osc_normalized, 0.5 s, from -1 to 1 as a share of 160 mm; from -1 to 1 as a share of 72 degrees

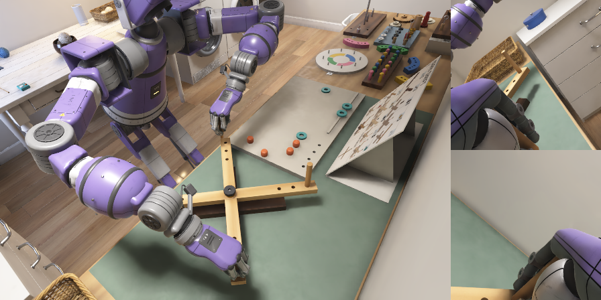R 680 -357 108, 20 5 -98, 96 17 21, 8, tips 16 34 124, 24 57 126, 6 56 126, -10 41 61. L 380 -26 136, 2 -16 -99, 0 99 -16, 8, tips 15 -33 125, 24 -55 126, 7 -57 125, -10 -41 61. Base. Camera 876 -542 736, -49 52 -70, 79 61 -10

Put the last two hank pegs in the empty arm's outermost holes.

[0.000, 0.000, 0.000, 0.000, 0.000, 0.000, 1.00, 0.000, 0.000, 0.000, 0.000, 0.000, 0.000, 0.000, 0.000, 0.000, 0.000, 0.000, 0.000, 0.030, 0.030, -0.065, 0.007, 0.002, 0.000, 1.00, 0.000, 0.000, 0.000, 0.000, 0.000, 0.000, 0.000, 0.000, 0.000, 0.000, 0.000, 0.000, 0.000, 0.000, 0.000]
